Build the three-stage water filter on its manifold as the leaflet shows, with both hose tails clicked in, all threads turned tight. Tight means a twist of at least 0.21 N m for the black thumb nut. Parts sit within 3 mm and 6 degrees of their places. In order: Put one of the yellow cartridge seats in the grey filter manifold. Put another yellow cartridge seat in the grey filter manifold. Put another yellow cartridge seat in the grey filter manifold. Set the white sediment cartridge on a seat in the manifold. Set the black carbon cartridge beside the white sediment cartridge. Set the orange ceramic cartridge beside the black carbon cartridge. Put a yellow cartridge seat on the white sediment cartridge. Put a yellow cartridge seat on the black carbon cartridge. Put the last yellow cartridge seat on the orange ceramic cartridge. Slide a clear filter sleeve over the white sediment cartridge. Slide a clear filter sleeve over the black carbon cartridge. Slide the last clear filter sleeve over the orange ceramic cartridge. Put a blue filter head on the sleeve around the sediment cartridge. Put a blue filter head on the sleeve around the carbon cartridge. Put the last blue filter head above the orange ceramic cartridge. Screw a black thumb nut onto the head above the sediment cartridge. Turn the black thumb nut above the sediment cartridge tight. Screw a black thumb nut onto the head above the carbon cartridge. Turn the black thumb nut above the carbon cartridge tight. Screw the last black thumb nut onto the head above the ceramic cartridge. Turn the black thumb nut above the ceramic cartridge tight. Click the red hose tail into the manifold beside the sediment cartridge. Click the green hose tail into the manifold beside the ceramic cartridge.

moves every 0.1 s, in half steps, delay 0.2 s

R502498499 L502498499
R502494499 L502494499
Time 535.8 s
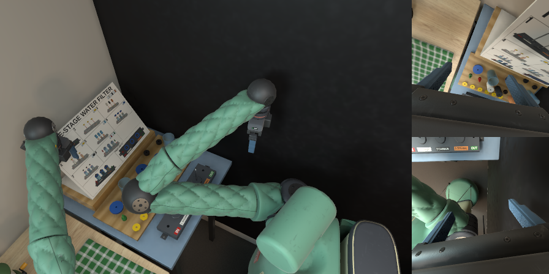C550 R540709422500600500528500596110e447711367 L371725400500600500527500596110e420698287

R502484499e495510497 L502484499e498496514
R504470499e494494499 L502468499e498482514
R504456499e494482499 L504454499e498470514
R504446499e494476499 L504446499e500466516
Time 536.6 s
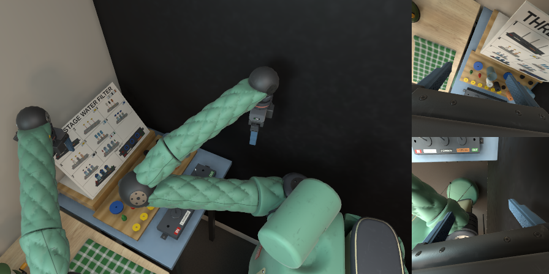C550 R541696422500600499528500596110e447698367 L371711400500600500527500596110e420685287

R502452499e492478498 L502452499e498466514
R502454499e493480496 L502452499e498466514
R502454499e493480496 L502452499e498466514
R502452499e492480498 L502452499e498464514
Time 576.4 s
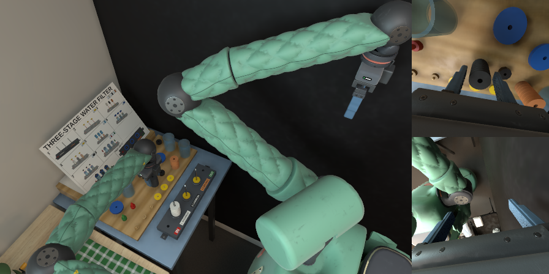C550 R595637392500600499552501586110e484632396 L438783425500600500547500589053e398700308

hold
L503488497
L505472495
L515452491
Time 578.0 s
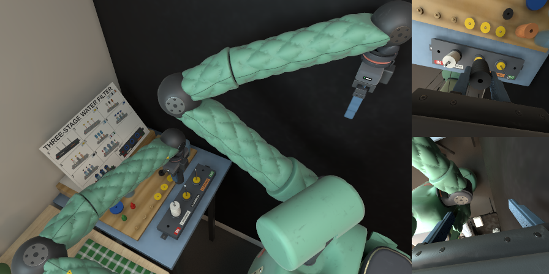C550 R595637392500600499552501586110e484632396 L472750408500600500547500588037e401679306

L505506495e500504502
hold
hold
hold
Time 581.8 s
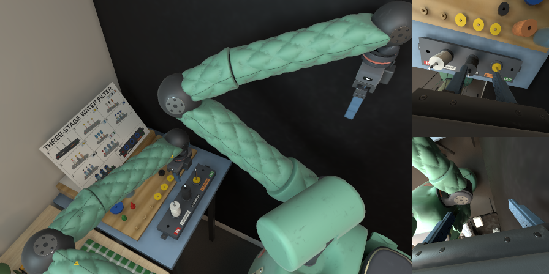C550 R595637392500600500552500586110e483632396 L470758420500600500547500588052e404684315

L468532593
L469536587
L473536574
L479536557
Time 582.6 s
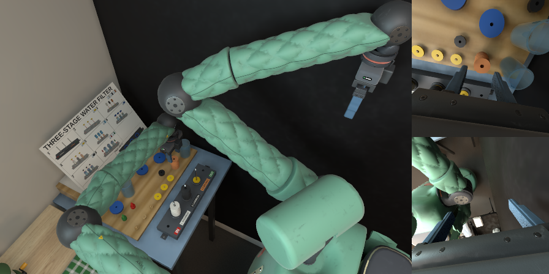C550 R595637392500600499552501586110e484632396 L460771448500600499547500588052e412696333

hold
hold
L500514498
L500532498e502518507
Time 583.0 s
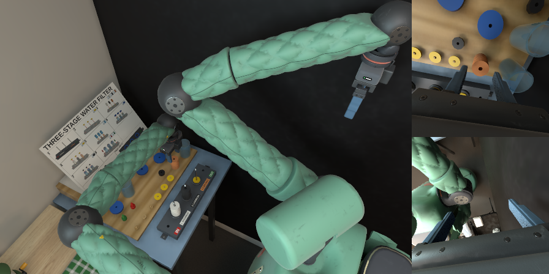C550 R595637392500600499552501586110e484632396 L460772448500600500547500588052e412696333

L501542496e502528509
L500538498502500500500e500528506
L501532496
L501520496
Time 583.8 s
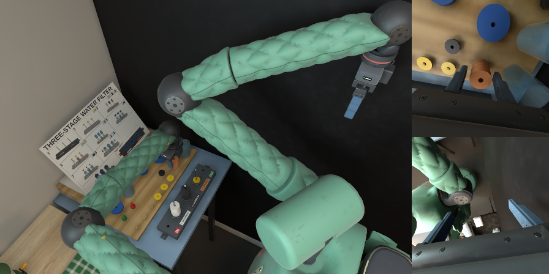C550 R595637392500600499552501586110e484632396 L459782448500600501547500588052e412701334

L503496497500500500483
hold
hold
hold
L500494498
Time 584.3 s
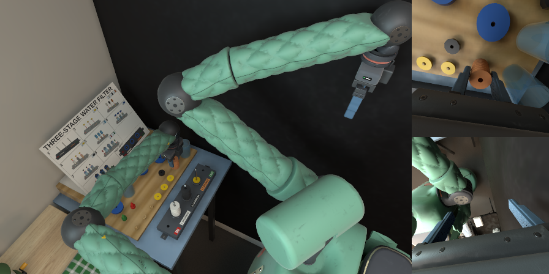C550 R595637392500600499552501586110e484632396 L460782448500600500547500588037e412701334

L501480496
L503464495
L509442490
L517428482
L530418471
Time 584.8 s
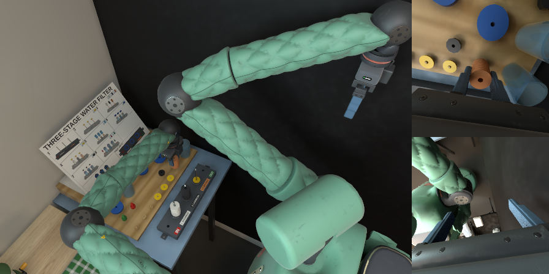C550 R595637392500600499552501586110e484632396 L460778448500600500547500588037e412698333

L543414460
L553418454
L561424446
L564436442e500460484
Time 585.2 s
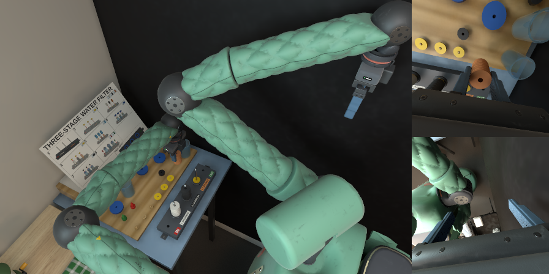C550 R595637392500600499552501586110e484632396 L466762442500600501547500589037e411688329

L562448442
L557466448
L548486457
L532504471
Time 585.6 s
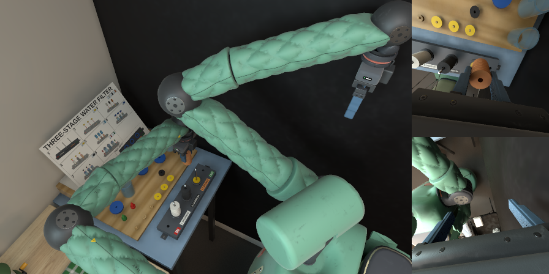C550 R595637392500600499552501586110e484632396 L479750431499600501547499588037e411680326

L519512484
L506510491
hold
hold
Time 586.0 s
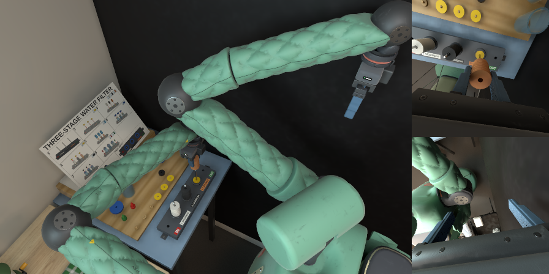C550 R595637392500600499552501586110e483632396 L485752426500600500547500588037e411680326

hold
L502502499
L502508499
L503514497
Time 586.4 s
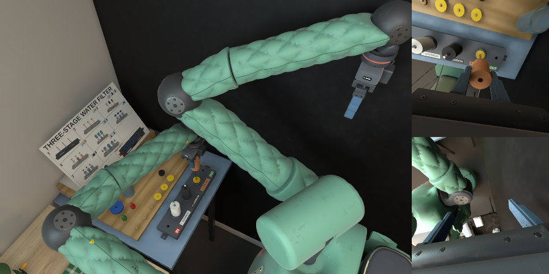C550 R595637392500600499552501586110e484632396 L485752426500600500547500588037e411680326

L501518496
L501528496
L501540496
L501560496
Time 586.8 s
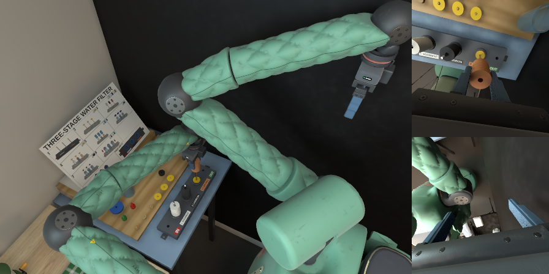C550 R595637392500600499552501586110e483632396 L485756426500600500547500589037e411683327

L500572498
L500572498e499540512
L500554498e498532508
L501534496
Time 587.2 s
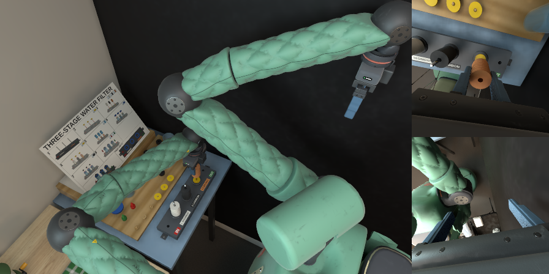C550 R595637392500600499552501586110e484632396 L485769426500600500547500588037e410690329

L501520496
L501506496
hold
hold
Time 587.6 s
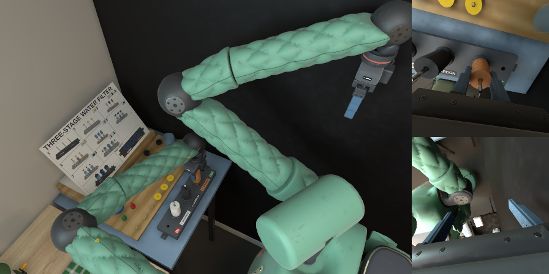C550 R595637392500600499552501586110e484632396 L485776426500600500547500588037e410693329

hold
hold
L500498498500500500515
hold
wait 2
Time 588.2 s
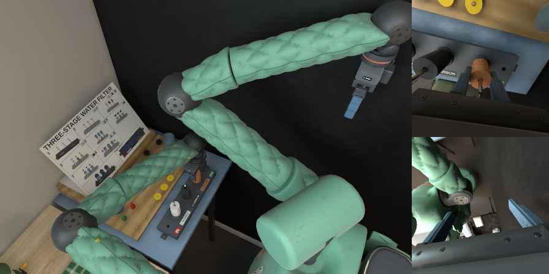C550 R595637392500600499552501586110e483632396 L485776426500600500547500588038e410693330

L501488496
L501472496
L501450496
L500430498
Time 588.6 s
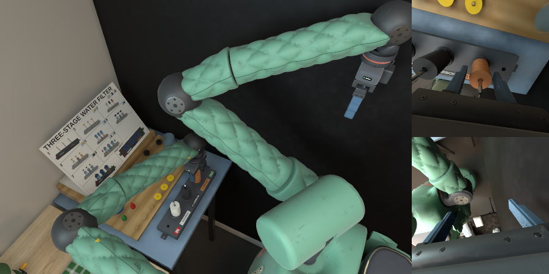C550 R595637392500600499552501586110e483632396 L485775426500600500547500588052e410692329

L491422494
L473424485
L447448474
L423486464e466502438
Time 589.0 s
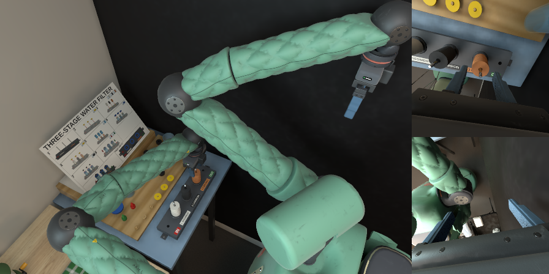C550 R595637392500600499552501586110e483632396 L484762426500600500547500589052e409685325

L406516455e459520427
L402530454e459526426
L406538455
L411540459
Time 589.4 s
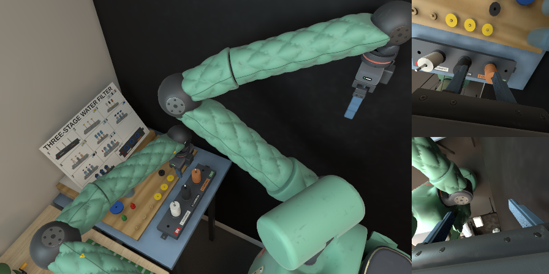C550 R595637392500600499552501586110e483632396 L468761418500600500547500588052e402686311

L417546460
L423552464
L440558470
L465560483e491538487
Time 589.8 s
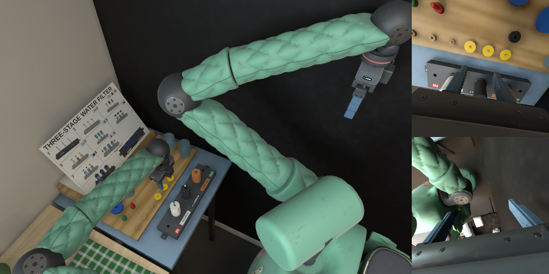C550 R595637392500600499552501586110e484632396 L450770411500600500547500588052e395693297

L491552494
L500538498
L504522499
hold
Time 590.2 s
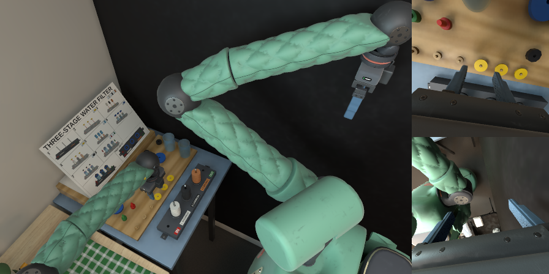C550 R595637392500600500552500586110e484632396 L443782407500600500547500588052e394698295

hold
hold
L500498500500500500490
hold
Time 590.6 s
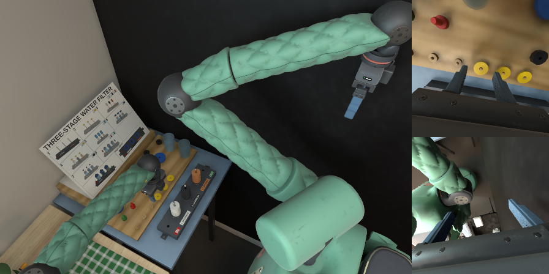C550 R595637392500600499552501586110e484632396 L443784407500600500547500588052e394699295

hold
L502496499
L502502499
L502516499
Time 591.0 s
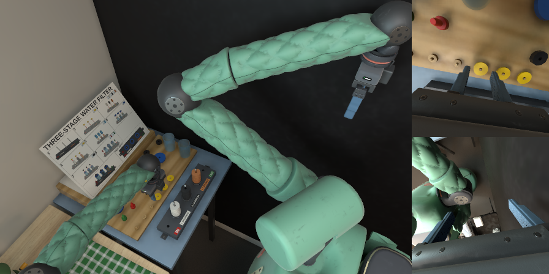C550 R595637392500600499552500586110e484632396 L443784408500600500547500588042e394699296

L500524498
L500520498
L500512498
L502504499
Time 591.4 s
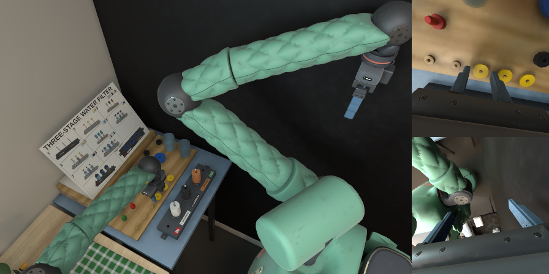C550 R595637392500600499552501586110e484632396 L443788408500600500547500588042e394702296

hold
hold
hold
L500498498500500500487
hold
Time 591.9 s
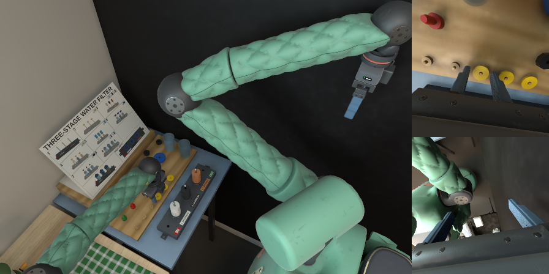C550 R595637392500600499552500586110e484632396 L443789408500600500547500588042e394702296

hold
hold
L502494499
L502478499
L502458499500500500497
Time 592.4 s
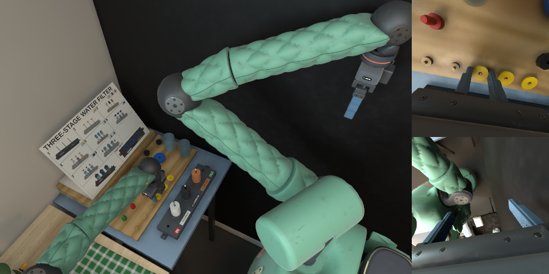C550 R595637392500600499552501586110e484632396 L443789408500600500547500588031e394702296

L508432492
L517418484e502456486
L533406469
L546410456
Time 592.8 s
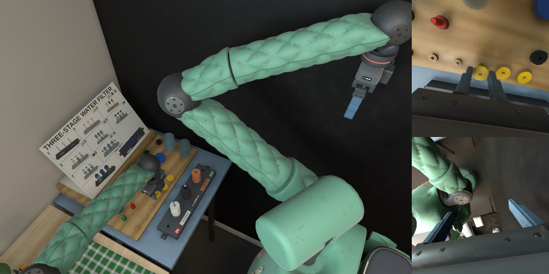C550 R595637392500600499552501586110e484632396 L444780407500600500547500589031e394695294

L560420443
L566436436
L565458438e500474477
L557478447
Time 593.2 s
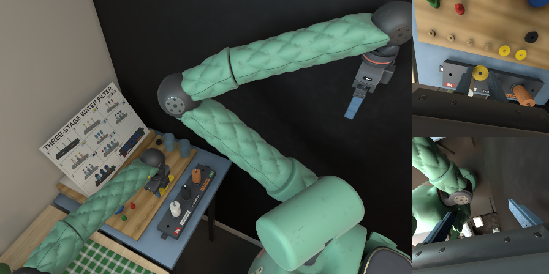C550 R595637392500600499552501586110e484632396 L454763397500600500547500588031e394686288

L540496463
L525508475
L511508488
hold
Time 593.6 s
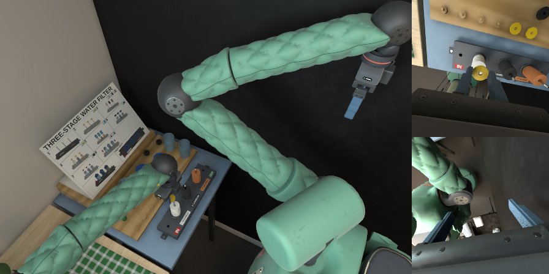C550 R595637392500600499552500586110e483632396 L464759388500600500547500588031e394683286

hold
hold
hold
hold
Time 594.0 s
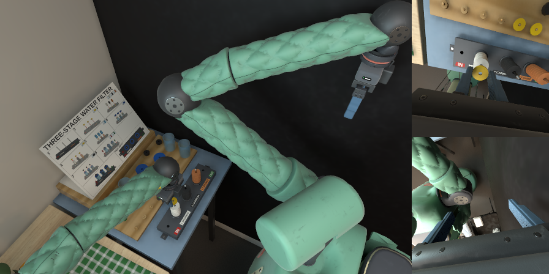C550 R595637392500600499552500586110e484632396 L464760387500600500547500588031e394683286

L504498501
hold
hold
hold
L502504499
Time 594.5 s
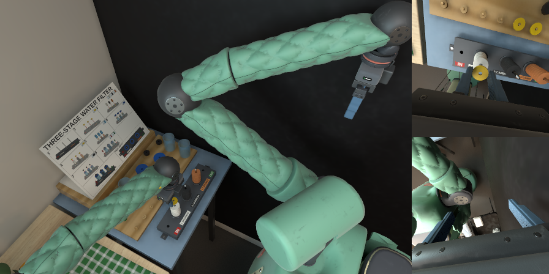C550 R595637392500600499552500586110e484632396 L464760387500600500547500588031e394683286

L502510499
L502516499
L502518500
L502526500
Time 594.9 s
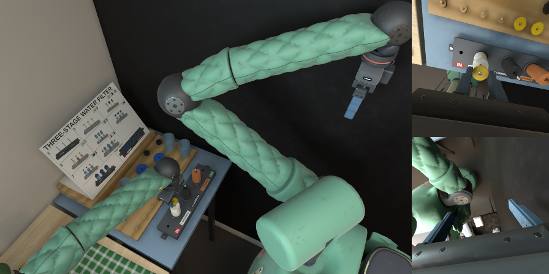C550 R595637392500600499552500586110e484632396 L465762387500600500547500588031e394685286

L502532499
L502528499
L502518499
hold
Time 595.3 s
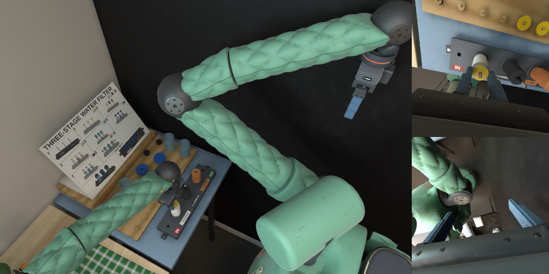C550 R595637392500600499552500586110e484632396 L465768387500600500547500588031e393689287

hold
hold
L502498500500500500511
hold
hold
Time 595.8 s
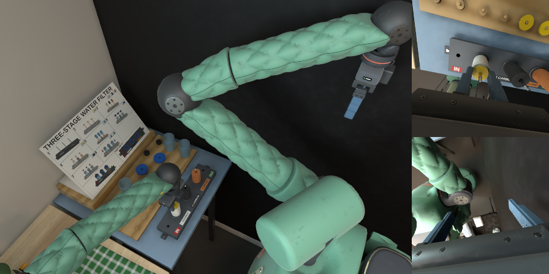C550 R595637392500600499552500586110e484632396 L465770387500600500547500588031e393689288

hold
L502488499e500494498
L500472498
L498454508
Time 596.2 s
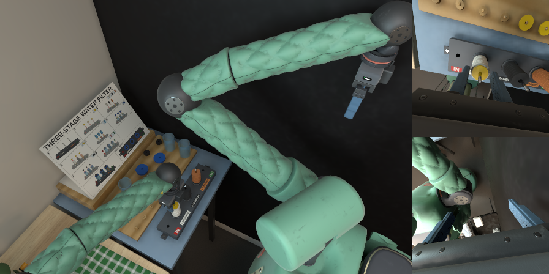C550 R595637392500600499552500586110e484632396 L465769387500600500547500588042e394689288

L493440521
L481454541
L469486566
L463528579e509528554
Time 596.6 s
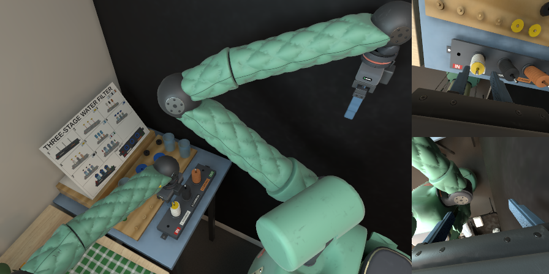C550 R595637392500600500552500586110e484632396 L463759392500600500547500588042e395684289

L463554581e508536556
L465568574e508548556
L469570566
L473568555
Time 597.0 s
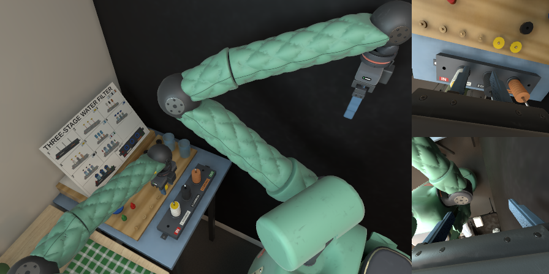C550 R595637392500600499552501586110e483633396 L455769408501600499547500588042e397690299

L480560545
L486546531
L491530520
L494516509
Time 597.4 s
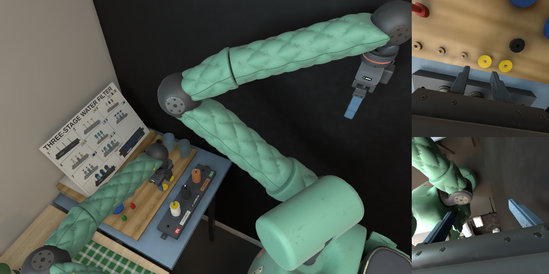C550 R595637392500600499552501586110e484632396 L450781418500600499547500588042e398698307

hold
hold
hold
hold
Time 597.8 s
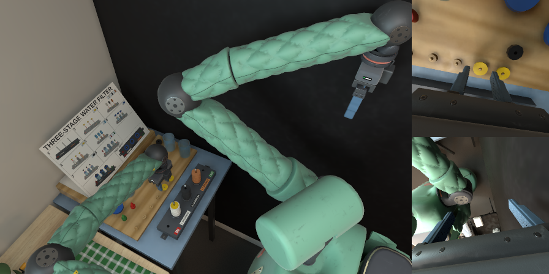C550 R595637392500600499552501586110e484632396 L449784419500600500547500588042e398700308

L502510499
L502522499
L500526498
L500516500
L500508498
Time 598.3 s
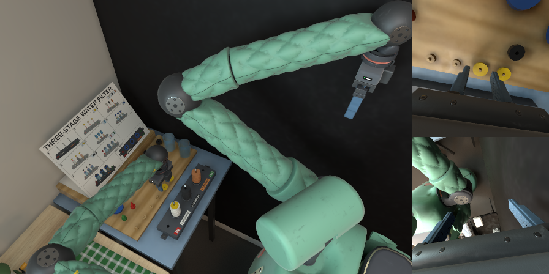C550 R595637392500600499552501586110e484632396 L449787419500600500547500588042e398702308

hold
hold
hold
hold
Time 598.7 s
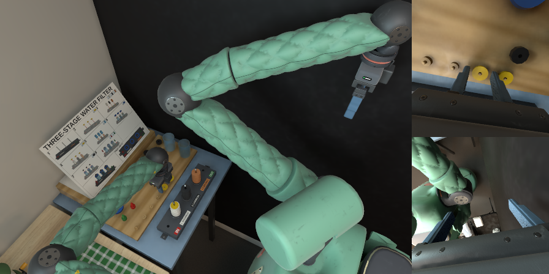C550 R595637392500600499552501586110e484632396 L449789419500600500547500588042e398703309

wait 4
L501498496502500500486
hold
hold
hold
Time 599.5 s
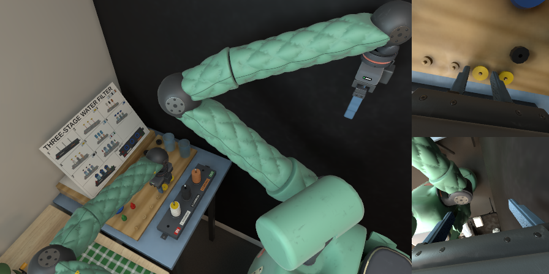C550 R595637392500600499552501586110e484632396 L449789419500600501547499588032e398703308

L500486498
L502470499
L505446495
L512426493e503462497
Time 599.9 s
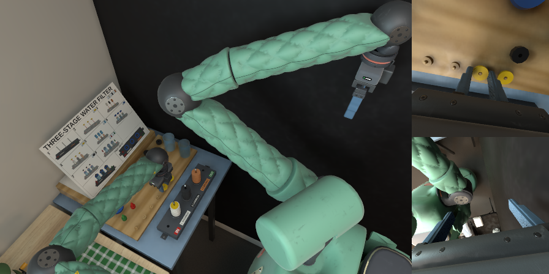C550 R595637392500600499552501586110e484632396 L449787419500600501547500588031e398702308

L526410486
L545404477
L564412467
L576426462
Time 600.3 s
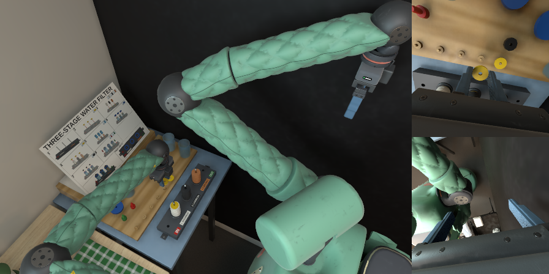C550 R595637392500600499552501586110e484632396 L454770417500600501547499588031e399692306

L580446461e509468504
L572468463
L557488469
L538502479
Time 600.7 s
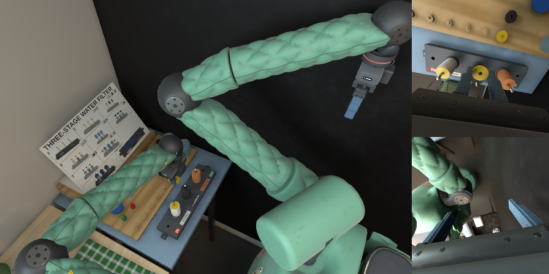C550 R595637392500600499552501586110e484632396 L469759409500600501547499588031e401683306

L521508489
hold
hold
hold
